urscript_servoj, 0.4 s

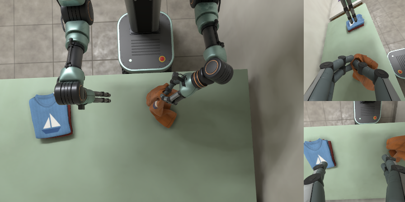R joints 16 -2 99 -2 -115 -90, 488 -227 267, 0 0 -100, 0 100 0, 126, tips 0 -75 146, 12 74 147, -12 74 147. L joints 6 -2 107 40 -95 -7, 489 71 311, 22 -67 -71, -90 15 -41, 0, tips 0 4 142, 12 -8 145, -12 -9 145. Torso joints 945. Base. Camera 568 10 1215, -6 1 -100, 5 100 1
servoj([0.2799, -0.0339, 1.7322, -0.0359, -2.0119, -1.5768]) # right
rq_move(0) # right
set_thumb([0.000, -0.075, 0.146]) # right
set_index([0.012, 0.074, 0.147]) # right
set_middle([-0.012, 0.074, 0.147]) # right
servoj([0.1100, -0.0391, 1.8760, 0.6970, -1.6656, -0.1308]) # left
rq_move(255) # left
set_thumb([0.000, 0.004, 0.142]) # left
set_index([0.012, -0.008, 0.145]) # left
set_middle([-0.012, -0.009, 0.145]) # left
set_torso([0.945])
set_base([0.000, 0.000, 0.0000])

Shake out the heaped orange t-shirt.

servoj([0.2794, -0.0338, 1.7332, -0.0359, -2.0121, -1.5769]) # right
servoj([0.1294, -0.0196, 1.9001, 0.8095, -1.6556, 0.0821]) # left
set_thumb([0.000, -0.011, 0.132]) # left
set_index([0.012, 0.006, 0.138]) # left
set_middle([-0.012, 0.005, 0.138]) # left
set_base([0.000, 0.000, 0.0002])
